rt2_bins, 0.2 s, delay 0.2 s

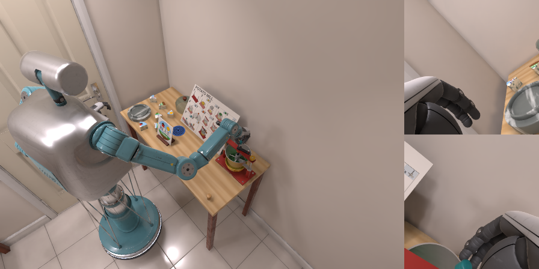R 532 -569 255, 2 -1 -100, 89 -45 2, 12, tips 15 34 124, 24 61 125, 7 60 125. L 361 329 160, 48 7 -88, -87 -13 -48, 41, tips 15 -19 125, 24 -75 125, 7 -75 126. Base. Camera -248 -805 1211, 56 35 -75, 53 -85 0

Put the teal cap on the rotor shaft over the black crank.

0 128 128 127 127 126 127 255 129 134 126 128 125 127 128 125 126 128 128 128 128 128 128 146 128 128 128 128 128 128 128 128 128 128 128 128
